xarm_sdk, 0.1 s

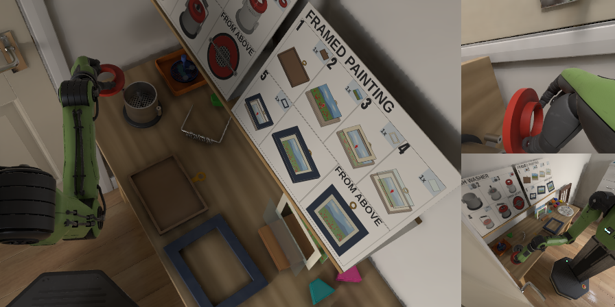R 595 -210 140, 45 -53 -72, 76 65 0, 33, tips 15 14 124, 15 80 125, 6 45 63, -10 42 56. Base. Camera -236 -430 1257, 46 -9 -88, -7 -100 6
arm.set_servo_cartesian([594.8, -209.8, 140.0, 179.7, 44.2, 130.1])
arm.set_gripper_position(293)
arm.move_thumb(15.2, 14.0, 124.4)
arm.move_index(14.7, 79.8, 125.3)
arm.move_middle(6.5, 44.5, 62.9)
arm.move_ring(-10.1, 42.2, 56.2)
base.move(0.0, 0.0, 0.0)

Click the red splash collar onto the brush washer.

arm.set_servo_cartesian([580.3, -255.1, 158.9, 179.7, 44.2, 124.6])
arm.set_gripper_position(160)
arm.move_thumb(16.4, 37.6, 120.2)
arm.move_index(17.2, 56.0, 121.1)
arm.move_middle(6.5, 44.5, 62.8)
arm.move_ring(-10.1, 42.3, 56.1)
